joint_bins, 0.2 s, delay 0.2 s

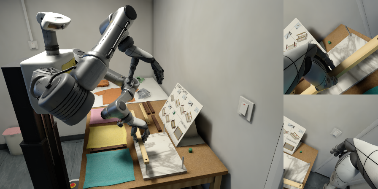R joints 73 78 -28 118 -96 101 -126, 499 -260 515, 0 0 -100, 100 0 0, 104, tips 9 -10 133, 25 112 135, 7 113 135, -11 113 131. L joints 62 12 -89 112 25 -108 115, 480 -109 117, 1 4 -100, -99 -11 -2, 18, tips 16 -32 134, 24 -67 135, 6 -67 135, -12 -66 131. Torso joints 785. Base. Camera 465 -1010 771, 3 92 -39, 100 -4 -2

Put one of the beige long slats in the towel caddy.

128 128 128 128 128 128 128 255 128 128 128 128 128 128 128 128 128 128 128 128 131 128 124 127 130 131 132 9 127 128 128 128 128 128 128 128 128 128 128 128 127 128 128 128
